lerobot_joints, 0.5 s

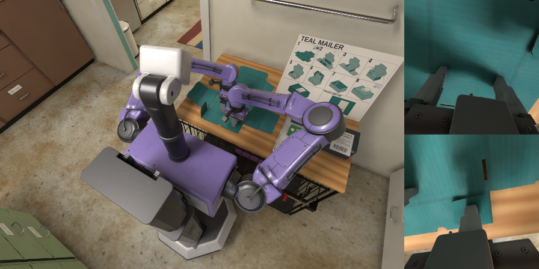R joints 129 24 58 115 -39 -77 96, 400 -49 20, 0 0 -100, -1 -100 0, 0. L joints 119 18 59 91 -37 -84 -5, 504 44 15, 0 0 -100, -100 0 0, 86. Torso joints 438. Base. Camera -126 -226 798, 43 31 -85, 50 -86 -7
{"right_j1.pos": 129.4, "right_j2.pos": 23.6, "right_j3.pos": 57.8, "right_j4.pos": 114.8, "right_j5.pos": -39.0, "right_j6.pos": -76.6, "right_j7.pos": 96.0, "right_grip.pos": 0, "left_j1.pos": 118.7, "left_j2.pos": 17.8, "left_j3.pos": 59.5, "left_j4.pos": 90.6, "left_j5.pos": -36.8, "left_j6.pos": -84.5, "left_j7.pos": -5.2, "left_grip.pos": 91, "t1.pos": 437.7, "forward.pos": 0.0, "left.pos": 0.0, "turn_left.pos": 0.0}

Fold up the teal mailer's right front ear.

{"right_j1.pos": 139.9, "right_j2.pos": 34.5, "right_j3.pos": 59.6, "right_j4.pos": 119.0, "right_j5.pos": -27.1, "right_j6.pos": -89.1, "right_j7.pos": 94.8, "right_grip.pos": 0, "left_j1.pos": 117.8, "left_j2.pos": 17.6, "left_j3.pos": 59.0, "left_j4.pos": 90.8, "left_j5.pos": -38.0, "left_j6.pos": -83.2, "left_j7.pos": -5.1, "left_grip.pos": 91, "t1.pos": 435.5, "forward.pos": 0.0, "left.pos": 0.0, "turn_left.pos": 0.0}
